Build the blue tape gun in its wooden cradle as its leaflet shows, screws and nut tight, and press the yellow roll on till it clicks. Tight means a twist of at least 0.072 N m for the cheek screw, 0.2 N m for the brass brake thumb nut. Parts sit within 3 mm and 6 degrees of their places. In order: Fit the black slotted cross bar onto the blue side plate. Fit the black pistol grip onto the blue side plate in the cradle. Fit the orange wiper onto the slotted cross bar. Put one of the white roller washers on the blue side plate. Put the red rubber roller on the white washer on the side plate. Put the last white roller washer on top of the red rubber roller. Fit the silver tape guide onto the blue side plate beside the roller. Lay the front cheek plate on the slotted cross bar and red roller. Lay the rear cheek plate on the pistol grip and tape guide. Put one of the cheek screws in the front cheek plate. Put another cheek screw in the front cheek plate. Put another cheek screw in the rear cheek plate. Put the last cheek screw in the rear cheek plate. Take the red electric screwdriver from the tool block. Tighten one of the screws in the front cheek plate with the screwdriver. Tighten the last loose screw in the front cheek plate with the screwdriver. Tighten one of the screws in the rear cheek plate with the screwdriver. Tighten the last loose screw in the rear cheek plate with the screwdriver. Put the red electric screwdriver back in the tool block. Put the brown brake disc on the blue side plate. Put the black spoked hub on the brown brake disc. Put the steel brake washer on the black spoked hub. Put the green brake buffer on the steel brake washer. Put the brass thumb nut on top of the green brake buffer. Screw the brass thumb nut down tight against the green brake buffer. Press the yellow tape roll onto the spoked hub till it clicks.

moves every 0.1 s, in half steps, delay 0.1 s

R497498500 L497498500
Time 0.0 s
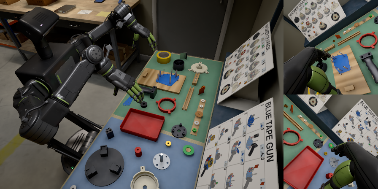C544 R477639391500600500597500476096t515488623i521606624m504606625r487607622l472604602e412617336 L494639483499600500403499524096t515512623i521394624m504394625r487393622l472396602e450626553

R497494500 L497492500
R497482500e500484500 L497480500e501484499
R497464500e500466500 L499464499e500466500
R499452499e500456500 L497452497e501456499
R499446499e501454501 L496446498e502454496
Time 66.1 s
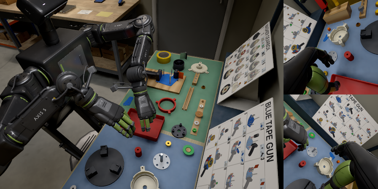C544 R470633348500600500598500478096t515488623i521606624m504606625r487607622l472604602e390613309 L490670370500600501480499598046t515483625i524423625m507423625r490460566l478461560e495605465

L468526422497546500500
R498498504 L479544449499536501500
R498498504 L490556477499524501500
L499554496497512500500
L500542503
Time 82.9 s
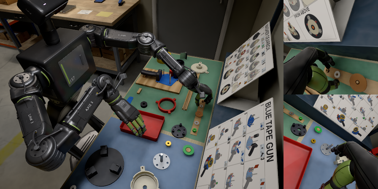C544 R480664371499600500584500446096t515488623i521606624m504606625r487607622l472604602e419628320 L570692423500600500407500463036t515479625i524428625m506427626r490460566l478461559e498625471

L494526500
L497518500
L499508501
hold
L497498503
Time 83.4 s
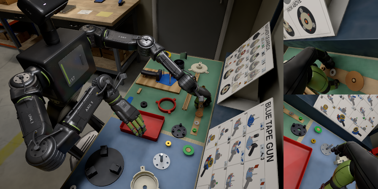C544 R480664371499600500584500446096t515488623i521606624m504606625r487607622l472604602e419628320 L570697423500600500407500463036t515479625i524428625m506427626r490460566l478461559e497628470

Lt500494500i500505500m500506500
hold
Lt500494500i500505500m500506500
Lt500494500i500505500m500506500
Lt500495500i500505500m500506500
Lt500495500i500505500m500506500
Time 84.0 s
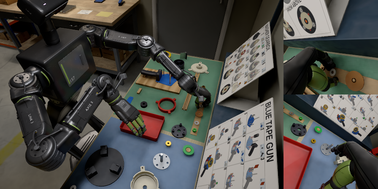C544 R480664371499600500584500446096t515488623i521606624m504606625r487607622l472604602e419628320 L570698423500600500407500463022t515471625i524434625m506435626r490460566l478461559e497628470

Lt500494500i500505500m500506500
Lt500499500i500506500m500506500
Lt500495498i499502499m500502498
Lt500490496i499503498m500503497r500500498l500500498
L496496501r500500497l501500497
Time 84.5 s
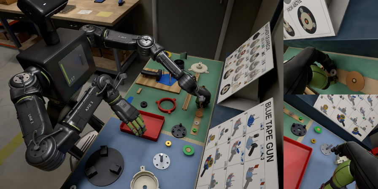C544 R480664371499600500584500446096t515488623i521606624m504606625r487607622l472604602e419628320 L570698423500600500407500463013t515469625i524440626m506441626r490460566l478461559e497628470

L496486501t500491498i499504499m500504499r500500497
L499474501i499505499r500500497l501499498
L499464501r500500497l500500498
L497462503
L497474503t501492498r500499497l500500498
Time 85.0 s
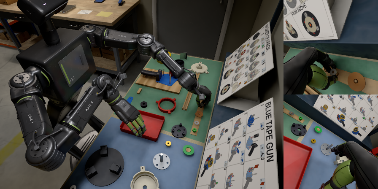C544 R480664371499600500584500446096t515488623i521606624m504606625r487607622l472604602e419628320 L570693423500600500407500463012t515467625i524439626m506441626r490460561l479460555e498626471

L499488501
hold
Lr500499499l500499499
hold
hold
R504500526499494499500 L496474501
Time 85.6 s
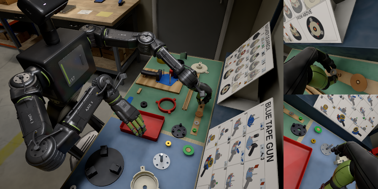C544 R480664371499600500584500446096t515488623i521606624m504606625r487607622l472604602e419628320 L570690423500600500407500463012t515467625i524439626m506441626r490458558l478459553e498624472

R513500550499486496500 L496446504e504470504
R520502573498480494500 L495422512500494500500e502456511
R525504588496476493500 L487414525500488500500e503450521
R525506598495474491500 L473430551500484500500
R525504601496474490500 L461456580500482500500
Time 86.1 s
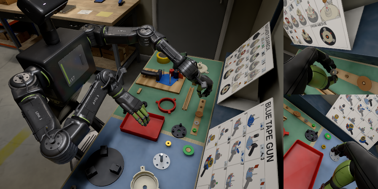C544 R484665386503600498591496458096t515488623i521606624m504606625r487607622l472604602e429629328 L569675425500600500409500459012t515467625i524439626m506441626r490458558l478459553e499615476

R527504602498472491500e553502560 L453478595500482500500
R527504602498472491500e548500557 L452492599501482501500
R527504599498472489500e543504561 L452498599500480503500
R527506599499472490500e539504559 L450500598500480503500
R527506599502470490500e533504559 L449500596501480501500
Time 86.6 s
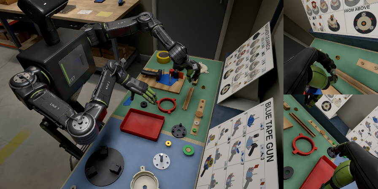C544 R492666413513599497598487483096t515488623i521606624m504606625r487607622l472604602e443630344 L557669449501600499417500444012t515467625i524439626m506441626r490458558l478459553e498609502

R526504595501472489500e529504557 L449500596501480501500
R523504589501474489500e525504555 L450498598500480500500
R522504585500476492500 L450500598501480501500
R520502573502478493500 L452502591501482501500
R516502560502480493500 L457506581501484501500
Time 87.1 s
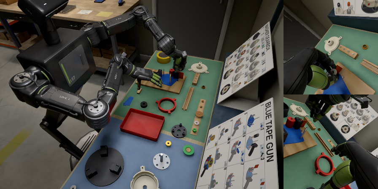C544 R500668440521598501597479508096t515488623i521606624m504606625r487607622l472604602e451631361 L544670476501600500429500430012t515467625i524439626m506441626r490458558l478459553e490609525

R513502548503484495500 L465520566501484501500
R509502537503490495500 L475534547500486500500
R503500519502494496500 L486540523
R500498503 L494536505501498501500e501504499
L497522500e503502497
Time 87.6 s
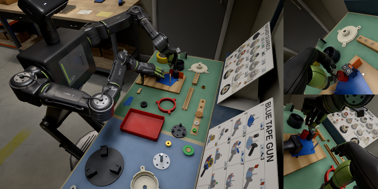C544 R504669452525597505595474520096t515488623i521606624m504606625r487607622l472604602e453633368 L536677491501600500438500422012t515467625i524439626m506441626r490458558l478459553e483614537

Le501504499
hold
hold
hold
R497498500
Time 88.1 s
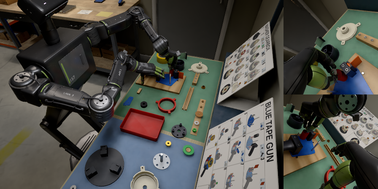C544 R504669452525597505594474520096t515488623i521606624m504606625r487607622l472604602e453632368 L536680492500600500438500422012t515467625i524439626m506441626r490458558l478459553e484614536

L496496496
R497498497 L498496494
hold
R496498498
hold
hold
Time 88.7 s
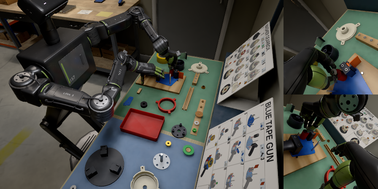C544 R504669452525597505594474520096t515488623i521606624m504606625r487607622l472604602e453632368 L536680491500600500438500422012t515467625i524439626m506441626r490458558l478459553e484614536

L496500498
L496502496
L496504496
L496506498
L497508500
L497506500
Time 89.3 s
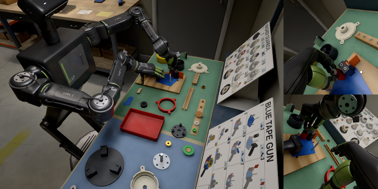C544 R504669452525597505594474520096t515488623i521606624m504606625r487607622l472604602e453632368 L536681491500600500438500422012t515467625i524439626m506441626r490458558l478459553e484614535

L499502499
hold
hold
hold
L496500498t501494498i499504499m500502499
Lt500498500i500501500m500501500
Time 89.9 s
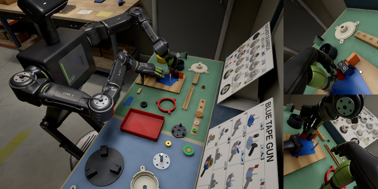C544 R504669452525597505594474520096t515488623i521606624m504606625r487607622l472604602e453632368 L536682491500600500438500422012t515467625i524439626m506441625r490458558l478459553e485615535

Lt500501500i500499500m500499500
Lt500503500i500497500m500497500
Lt500505500i500495500m500494500
Lt500508499i500492499m500489500r500500502l501501502
Lt500505500i500495500m500488501r500500504l500501504
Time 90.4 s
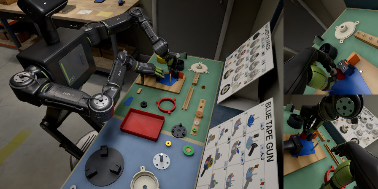C544 R504669452525597505594474520096t515488623i521606624m504606625r487607622l472604602e453633368 L536682491500600500438500422018t516470625i524435626m506439625r490458558l478459553e485615535

Li500498500m500490501r500501504
Lm500498500r500500503l500500503
Lm500503500r500500502
Lr500500502l500500502
Lr500500502
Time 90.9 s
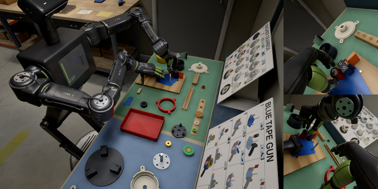C544 R504669452525597505594474520096t515488623i521606624m504606625r487607622l472604602e453632368 L536683491500600500438500422031t515475625i524431626m506429625r490458563l478460557e485615535

Ll501500501
L499492499r500501501
L499474499l501501501
L500454503499498499500t500494500i500506500m500505500r500501501
L509444522500488500500
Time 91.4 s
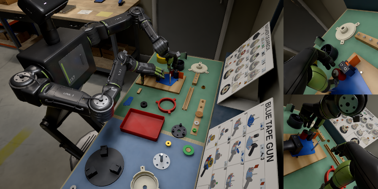C544 R504669452525597505594474520096t515488623i521606624m504606625r487607622l472604602e453632368 L536679491500600500438500422029t515475625i524431626m506431625r490460565l479461559e484614535

L519444542500476500500t499498500i500502500m500501500
L532462566500470500500t500494498i499503499m500503499r500500499l500500499e489488512
L542480580500466500500t500499500i500501500m500502500r499500500l500499500e491494511
L545492586500466500500i500501500l500499500e497498503
Re501496501 L543496588501466499500r500500501l500500501
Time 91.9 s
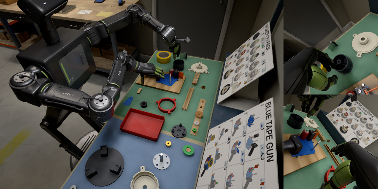C544 R504669452525597505594474520096t515488623i521606624m504606625r487607622l472604602e453632368 L544670507500600499459499409017t515469624i524437625m506437625r490460566l479461559e482611538

L543496588501466499500
L545496586501466499500
L543498585501466499500
L542500583501468499500l500500499
L539508577501470499500
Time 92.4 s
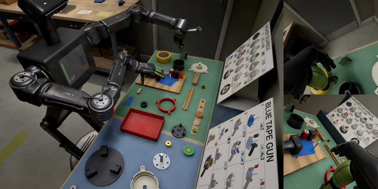C544 R504669452525597505594474520096t515488623i521606624m504606625r487607622l472604602e453632368 L557670531500600499490499400018t515470625i524437625m506437625r490460566l479461560e483612536

L534520566501472499500
L522534542501478499500
L510546520501484499500
L502546506
L499536501
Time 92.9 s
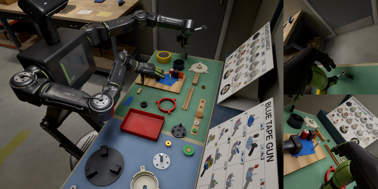C544 R504669452525597505594474520096t515488623i521606624m504606625r487607622l472604602e453632368 L563679544499600500512500401018t515470625i524437625m506437625r490460566l478461559e490617527

L496518498
L496504498
hold
hold
L493512498500498500500
L492526500
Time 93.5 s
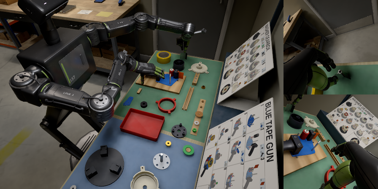C544 R504669452525597505594474520096t515488623i521606624m504606625r487607622l472604602e453632368 L564683544500600500512500401018t515470625i524437625m506437625r490460566l478461559e491620525

L493526501
L494520500
L496510498
hold
hold
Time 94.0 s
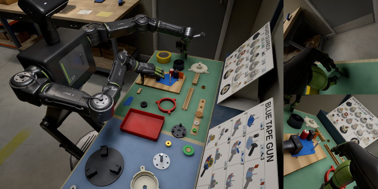C544 R504669452525597505594474520096t515488623i521606624m504606625r487607622l472604602e453632368 L563689544500600500512500401018t515470625i524437625m506437625r490460566l478461559e491623525

Lt500494500i500505500m500505500
hold
Lt500494500i500506500m500505500
Lt500494500i500506500m500506500
Lt500494500i500506500m500505500
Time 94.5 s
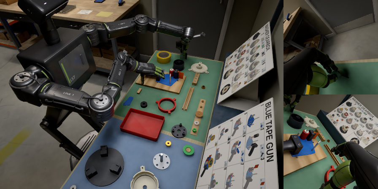C544 R504669452525597505594474520096t515488623i521606624m504606625r487607622l472604602e453632368 L563689544500600500512500401006t515463625i524443626m506442626r490460566l478461559e491623525

Lt500494500i500506500m500506500
Lt500495498i499502499m500502499
Lt501490496i498504498m500504497r500500498l501500498
Lt501484494i498506497m499506496r500500497
Lt501485494r500500497l501500497
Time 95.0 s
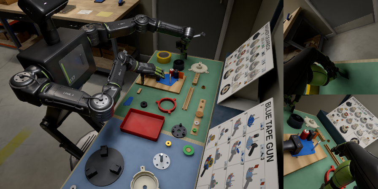C544 R504669452525597505594474520096t515488623i521606624m504606625r487607622l472604602e453632368 L563689544500600500512500401000t516459624i523447626m506446625r490460565l479461558e491623525

L496494498t501485494i499507497m499507496r500500497
L496484498r500500497l501500498
L496474498t501486495r500500497l500500498
L496464498m500507497r500500497l500500498e499482501
L496458498e499480501
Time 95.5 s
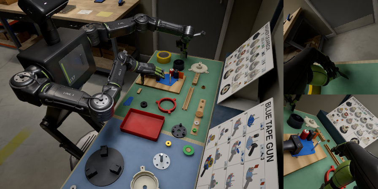C544 R504669452525597505594474520096t515488623i521606624m504606625r487607622l472604602e453632368 L563686544500600500512500401000t516459624i524447625m506446625r490460561l479461555e491621525

L497470500r500499497l500499498e499488499
hold
L496496498
Li499506498r500499499l500499499
L496492498
L496472498
